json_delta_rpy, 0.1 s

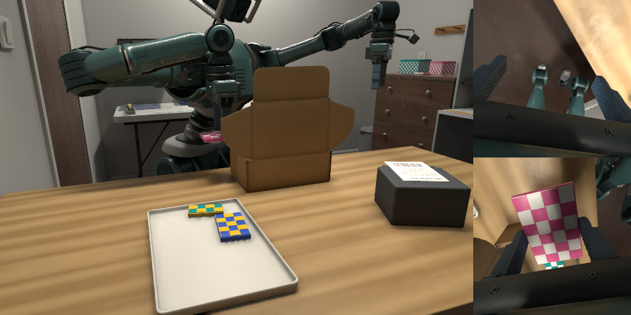R 256 -351 122, 1 0 -100, -73 68 0, 66. L 523 144 202, 0 0 -100, 0 -100 0, 110. Base. Camera 681 -991 288, -50 82 -29, 86 51 -2

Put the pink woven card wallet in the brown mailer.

{"right": {"position": {"x": 19.0, "y": 11.4, "z": -1.8}, "grip": 0.53}}
